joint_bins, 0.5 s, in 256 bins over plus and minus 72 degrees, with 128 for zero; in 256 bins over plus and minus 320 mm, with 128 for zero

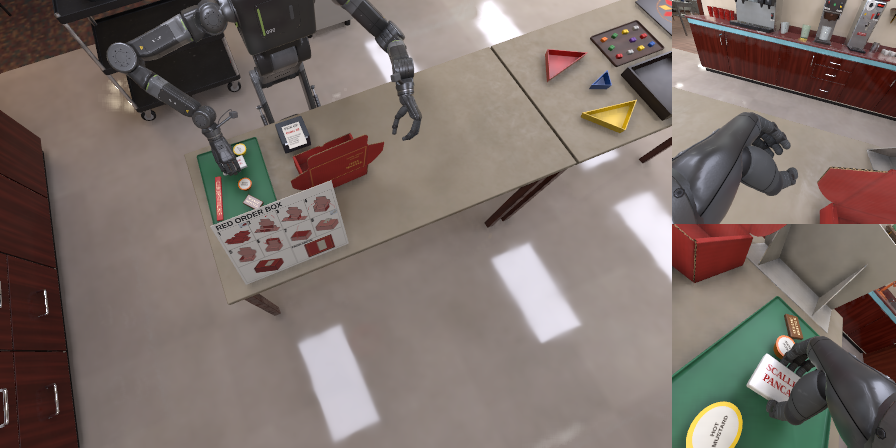R joints 27 87 -63 122 28 -37 64, 351 -370 53, 0 0 -100, 100 6 0, 51, tips 15 14 124, 21 80 126, 4 79 125, -13 79 121, -27 75 109. L joints 33 38 -20 98 39 -60 69, 598 244 206, 35 -61 -71, -87 -49 0, 28, tips 15 -25 124, 21 -68 125, 4 -68 125, -12 -68 121, -28 -71 109. Torso joints 349. Base. Camera 1213 -251 1309, -33 11 -94, 41 91 -3

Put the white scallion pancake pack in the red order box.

132 134 132 134 140 125 122 96 128 128 128 128 128 128 128 128 128 128 128 128 128 128 128 128 128 128 128 128 128 128 74 128 128 128 128 128 128 128 128 128 128 128 128 128 128 128 128 128 128 128
